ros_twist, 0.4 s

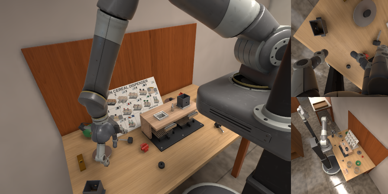R 350 440 171, 0 -1 -100, 72 -70 1, 70, tips 0 -48 176, 30 117 164, 0 46 178, -30 122 159. Base. Camera -135 524 678, 76 -44 -48, -54 -84 -8

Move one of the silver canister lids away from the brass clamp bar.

twist: {linear: {x: -0.045, y: 0.234, z: -0.126}, angular: {x: 0.00, y: 0.01, z: 0.38}}
gripper: {position: 0.070}
thumb: {thumb_x: 0.000, thumb_y: 0.000, thumb_z: 0.000}
index: {index_x: 0.000, index_y: 0.000, index_z: 0.000}
middle: {middle_x: 0.000, middle_y: 0.000, middle_z: 0.000}
ring: {ring_x: 0.000, ring_y: 0.000, ring_z: 0.000}
cmd_vel: {linear: {x: 0.000, y: 0.000}, angular: {z: 0.000}}
